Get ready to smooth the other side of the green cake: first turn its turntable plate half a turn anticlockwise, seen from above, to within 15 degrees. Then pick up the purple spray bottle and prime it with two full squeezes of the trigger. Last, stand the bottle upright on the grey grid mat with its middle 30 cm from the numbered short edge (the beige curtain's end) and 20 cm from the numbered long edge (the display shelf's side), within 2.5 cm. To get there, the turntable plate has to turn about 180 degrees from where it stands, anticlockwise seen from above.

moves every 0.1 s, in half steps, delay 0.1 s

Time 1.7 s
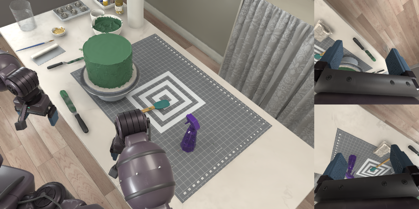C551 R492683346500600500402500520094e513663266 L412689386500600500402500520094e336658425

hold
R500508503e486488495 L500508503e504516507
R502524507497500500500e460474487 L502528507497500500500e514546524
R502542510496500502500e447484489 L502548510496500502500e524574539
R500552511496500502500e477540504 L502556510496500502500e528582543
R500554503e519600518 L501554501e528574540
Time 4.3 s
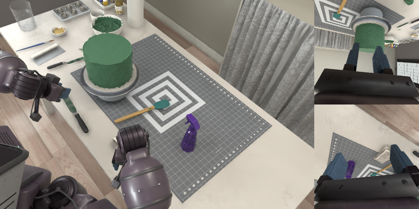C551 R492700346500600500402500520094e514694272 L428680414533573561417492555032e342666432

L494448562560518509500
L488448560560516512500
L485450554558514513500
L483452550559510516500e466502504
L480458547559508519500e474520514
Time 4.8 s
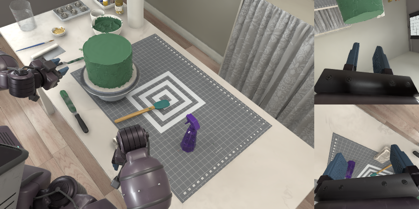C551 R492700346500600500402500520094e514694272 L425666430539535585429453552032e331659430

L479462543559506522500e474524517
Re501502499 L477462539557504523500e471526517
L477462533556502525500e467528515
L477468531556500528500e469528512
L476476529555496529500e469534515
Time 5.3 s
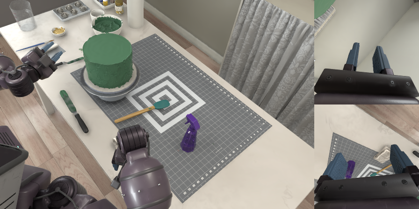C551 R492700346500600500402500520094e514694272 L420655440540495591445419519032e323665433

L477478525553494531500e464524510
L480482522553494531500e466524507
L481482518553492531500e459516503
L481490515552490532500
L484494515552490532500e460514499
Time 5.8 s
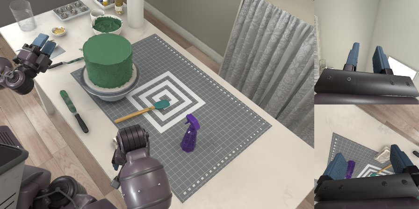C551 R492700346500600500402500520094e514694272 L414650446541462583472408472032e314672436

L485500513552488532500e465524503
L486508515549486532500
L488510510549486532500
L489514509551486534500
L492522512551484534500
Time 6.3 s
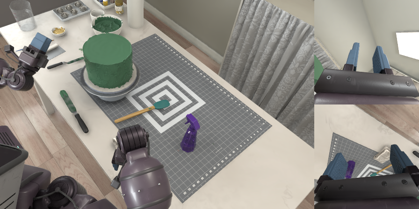C551 R492700346500600500402500520094e514694272 L410651449548440564504429430032e303675435

L493528513549484532500e471504493
L495532512549484532500e474504492
L495536512549484532500e476508494
L496544516548482534500e476506494
L498550517549482535500
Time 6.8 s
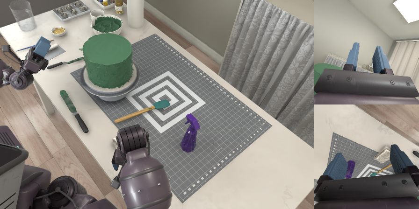C551 R492700346500600500402500520094e514694272 L408660453560432541532473409032e295677433

L498556520551484534500
L498562523549484532500
L499566524549484532500e490508499
L501570525551486534500e493504499
L500576530551486534500e496508502
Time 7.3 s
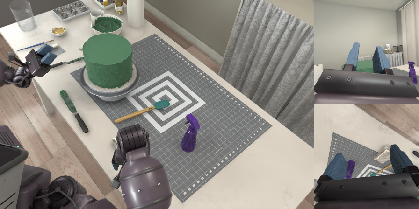C551 R492700346500600500402500520094e514694272 L408676459576439521546529416032e291680433

L500586535548486534500e503512506
L501590540549488535500e509512508
L503590541551490534500e513510509
L502596548551492534500e523510513
L502602554549494535500e532510516
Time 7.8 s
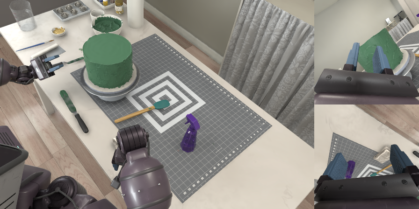C551 R492700346500600500402500520094e514694272 L408700469591459505537576446032e292683434

L505606559551494536500e537516518
L506604561549496535500e547514520
L506596558541498533500
L507582551535500527500
L507566542529500522500
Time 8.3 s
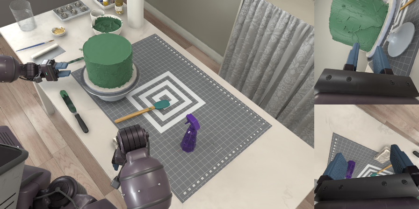C551 R492700346500600500402500520094e514694272 L409727485599489496510599486032e303687439

L505552535522500518500e524528512
L504530523512500511500e510522507
hold
hold
hold
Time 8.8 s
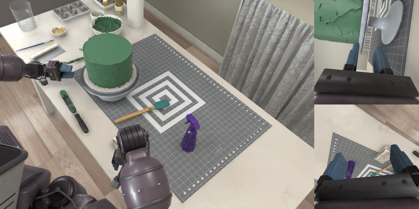C551 R492700346500600500402500520094e514694272 L410737491600501495499600500032e309692442

L520498496
L539498496
L549496494
L548496495
L542496496
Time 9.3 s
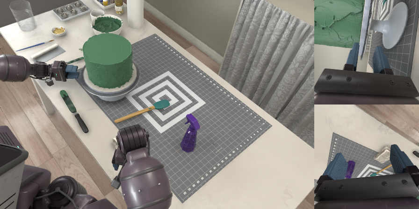C551 R492700346500600500402500520094e514694272 L418736490600501495499600500032e313693443

L534498496500500500468
L518500498
hold
hold
hold
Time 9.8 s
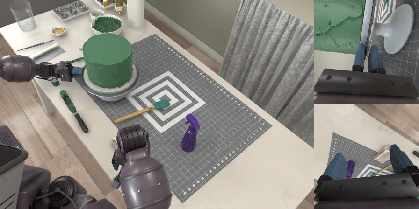C551 R492700346500600500402500520094e514694272 L424736489600500495500600500006e318694443

L500500500
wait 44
L501500499501498499500
L501500487501488499500
L502500474501478499500
L503500470500472500500
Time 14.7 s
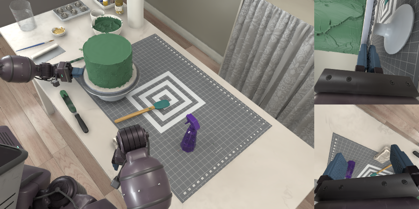C551 R492700346500600500402500520094e514694272 L424736488600500499500600499005e316694443

L505500469500474500500e456524497
L506500470501476499500
L507498471501478499500
L510498471501482499500
L510498471501484499500e511478500
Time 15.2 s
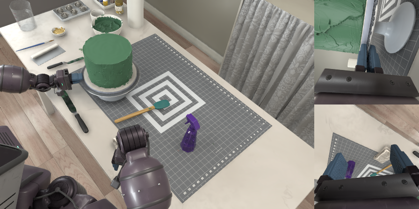C551 R492700346500600500402500520094e514694272 L425736480597501526500600499005e304702442

L512498470501486499500e528456499
L517498464501480499500e545446498
L523498458501472499500e558450499
L529498454501468499500e568462500
L532498456501468499500e576476500
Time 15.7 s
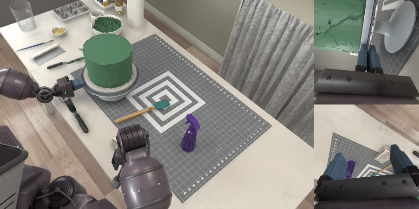C551 R492700346500600500402500520094e514694272 L428735472586501550500600499005e314690442

L537500458501466499500
L541500459501464499500
L544500464500464500500
L547500467500466500500e604500485
L549500471500466500500e605498478
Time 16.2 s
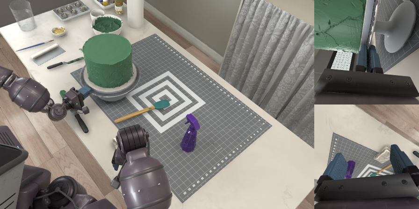C551 R492700346500600500402500520094e514694272 L436735462560501580500600499005e338686441

L551500474500466500500
L552500480500466500500
L553500484500466500500
L550500487500468500500
L546500491500472500500
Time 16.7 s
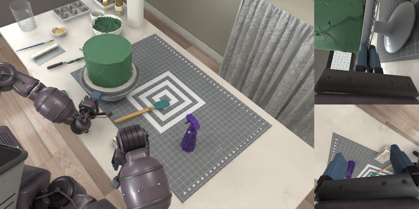C551 R492700346500600500402500520094e514694272 L448735455524501597500600499005e366691434

L537502496500482500500
L527502498501490501500e539502476
L517502499500498500500e523494484
L511502500500502500523
hold
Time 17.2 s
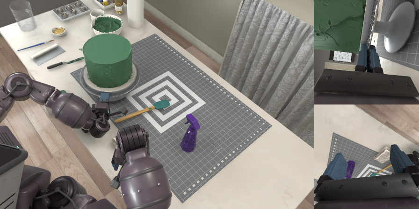C551 R492700346500600500402500520094e514694272 L455735454502501600500600499005e380695427

hold
hold
hold
L500498500
L500500500500502500500
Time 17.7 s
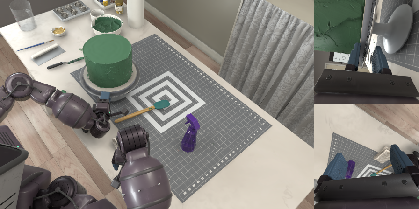C551 R492700346500600500402500520094e514694272 L456736454504501600500600499028e380695427

L486500501500514500500
L466498501501528499500
L448498506501544499500
L437500512500554500500
L433500522500558500500
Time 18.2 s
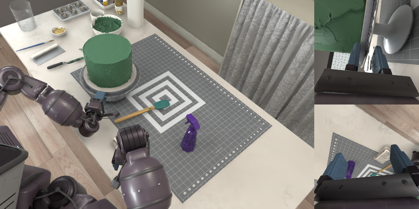C551 R492700346500600500402500520094e514694272 L450735454524500597500600500028e369689432

L435500529500560500500
L439498539500560500500
L444500546500560500500
L452500551500556500500
L461502554500552500500
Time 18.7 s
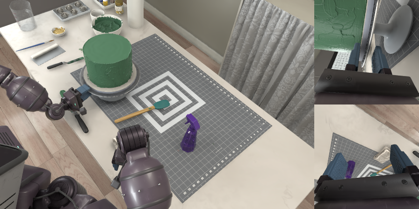C551 R492700346500600500402500520094e514694272 L433735462571500570500600500028e332682440

L469500551501548501500e403542505
L479502540501536501500e428546504
L487500534501526501500e453540503
L493498529500524500500e468538503
L491500527500524500500e469546504
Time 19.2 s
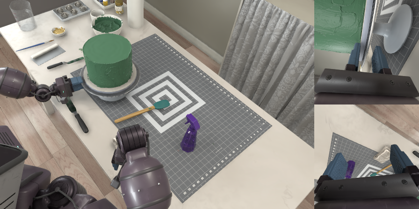C551 R492700346500600500402500520094e514694272 L426735474592500538500600500028e310691441

L491500527501524499500e472550504
L494500527501522499500e486540503
L497500527500520500500e506514503
L499500524500520500500e521492503
L499502524500522500500e531482505
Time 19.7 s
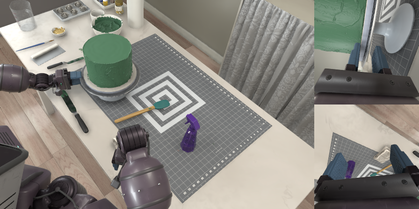C551 R492700346500600500402500520094e514694272 L424735481598500519500600500028e305700442

L501502525500522500500
R500500500 L504500525500524500500
L504498525500524500500
L503500517499516501500
hold
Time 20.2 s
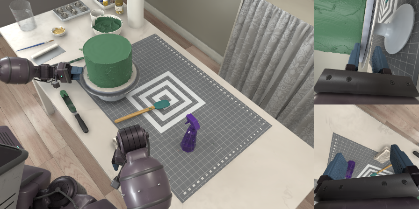C551 R492700346500600500402500520094e514694272 L424735488600500498500600500028e315696444

hold
hold
R523494513503508491500 L500502500500500500472
R549484527505516483486 L499502499500498500500
R573476536506524473500 L500500489500488500500
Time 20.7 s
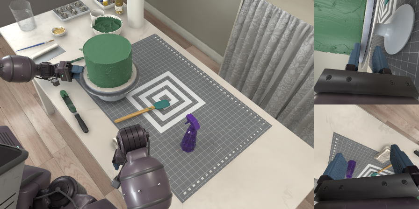C551 R494700347502600501402502522094e514693273 L424735489600500495500600499028e317696444

R585472538507528469500e512478528 L501500476500478500500
R585472535507528466500e512480528 L502500469500474500500
R582474530506526467500 L505500469500472500500
R577474526506524470500 L506500470501474499500
R566478520506522473500 L505500474501480499500
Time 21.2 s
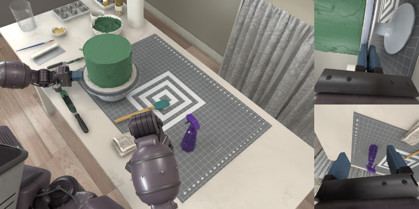C551 R515693357529596503414525545080e517688279 L425736483599500515500600499005e307701443

R554482515503518476500 L506500479500486500500
R547482511502514480500 L508498477501488501500
R546482510502514480500 L509498476501488501500
R546482510502514480500 L509500476501488501500
R557476509502518474500e505490515 L513498471501482499500e534450502
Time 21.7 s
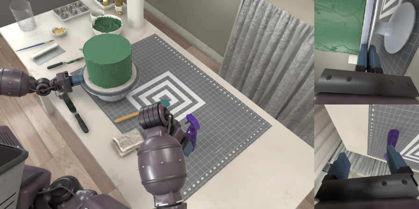C551 R530687361549587500430540559080e517683282 L426735478595501532500600499005e303705442

R578466510503524465500e505486521 L520498464501474499500e551440501
R594458508501530455500e504478523 L524498460500466500500e565446501
R598450504501532449500e502474524 L528500458500462500500e578458501
R593448502498530446500e501474525 L533500459500460500500e593466500
R588446500497528445500e498474526 L535500462500460500500e600478498
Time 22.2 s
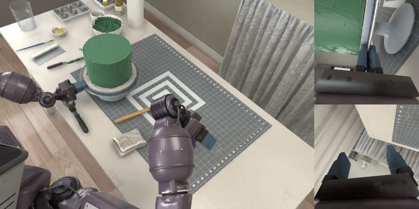C551 R551677363574566487462557573080e518678288 L430735468581500558500600499005e318691443

R581444499495528444500e498476526 L540500466500460500500
R571444495494526442500e500478527 L543500469500460500500
R561444496491524442500 L546500472500460500500
R552446497489522441500 L547500476500460500500
R544448500487520441500 L549500480500460500500
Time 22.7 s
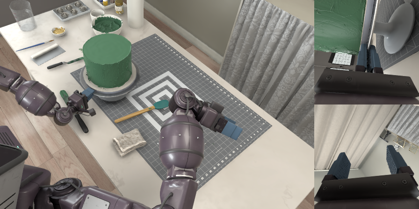C551 R572663363591521463514567573080e518672296 L440735459551501586500600499005e345690441

R533450503484518441500 L549500483500460500500
R524454506482516443500 L548502487501464501500
R515458511481514441500 L544502491500468500500
R508464515478512441500 L535502495500474500500e567508467
R499472521475508444500 L527502498500482500500e550496470
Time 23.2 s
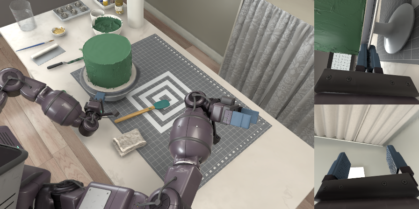C551 R580650364580467450559556558080e518667304 L452735455515500599500600500005e370697433

R492480526474506446500 L518502498500490500500e532494478
R485484530473506444500
R484496535470504444500 L504502498499502501523
R480506539468502446500e510510531 L503502500
R479516540468500449500e521528522 L500502492500506500500
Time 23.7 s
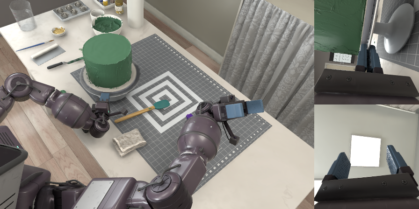C551 R578645371547422460585529543080e519665312 L455735454504500600500600500005e378696428

R476528543466500449500e526540513 L488502475500514500500e489470500
R475536545464498450500e524540512 L475496460500520500500e480450501
R472544545461496450500e522538512 L463494449500522500500e470456505
R472558548460496452500e519532515 L459500453500522500500
R475572550459496453500 L465502464500518500500
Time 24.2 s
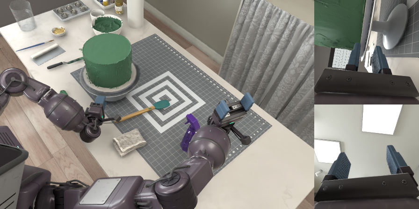C551 R572653382504401489591500540080e525674317 L451735446517500599499600500028e375689429

R476578546457494455500 L475500477500512500500
R479586540455492458500 L488500489
R482596537453490459500
R486606533455490461500
R488612527453490462500
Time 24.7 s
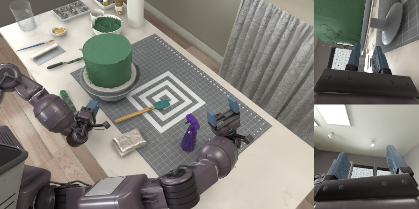C551 R566675394463411527584481551080e528681323 L445735440526501597499600500028e370686431

R491618522451490462500 L500500500
R493622516451490462500
R497628509451490465500
R500634503449488466500
R500636497449488469500
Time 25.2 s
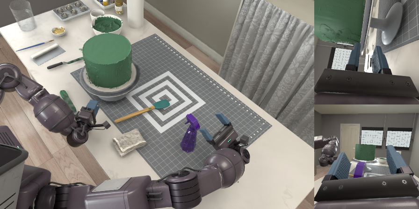C551 R563707399434448554571481568080e532693326 L445735441526501597499600500028e370686431

R501630490449490472500
R501614487457490476500
R501594487464492480500
R500578489471494484500
R500556492478496488500
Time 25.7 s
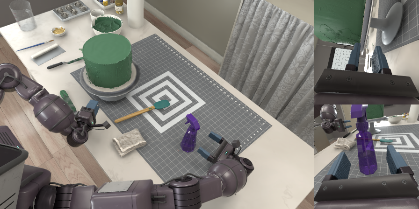C551 R564740396420490560560496580080e535705327 L445735441526501597499600500028e370686431

R500528494
hold
hold
hold
R485498513
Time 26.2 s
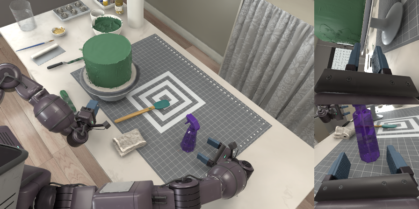C551 R564747395419500559559500581080e535707327 L445735441526500597499600500028e370686431

R467496527
R455494534
R450496536
R452498534
R456498533
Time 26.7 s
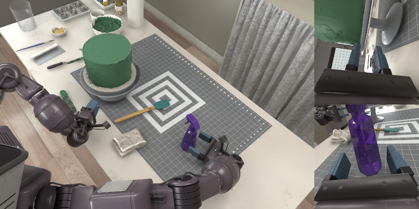C551 R553746402419500559559500581080e534702327 L445735441526500597499600500028e370686431

R464500527
R474500519
R486500509
hold
hold
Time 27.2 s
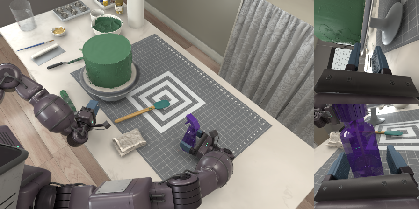C551 R546746408419500558558501581080e534699327 L445736441526501597499600500028e370686431

R501502501500500500468
hold
R500500500
hold
hold
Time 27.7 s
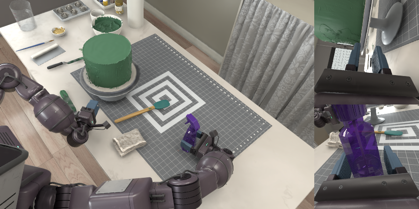C551 R546746408419500558558500581062e534699327 L445736441526501597499600500028e370686431

hold
hold
hold
R499486501500500500490 L506496497494506495500
R496470502500502500500 L510490495485512489500
